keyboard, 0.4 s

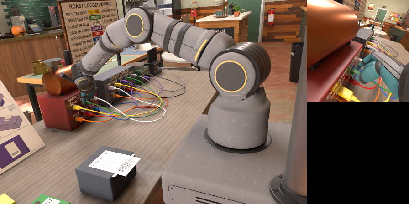R -313 349 933, -48 85 23, 42 0 91, 3, tips 8 29 103, 13 52 106, 6 38 53. Base. Camera 448, -3 37 93, 100 8 0

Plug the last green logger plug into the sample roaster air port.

> d4 r3 w1 z6 thumb 1 -8 0 index 0 8 0 middle 0 0 1
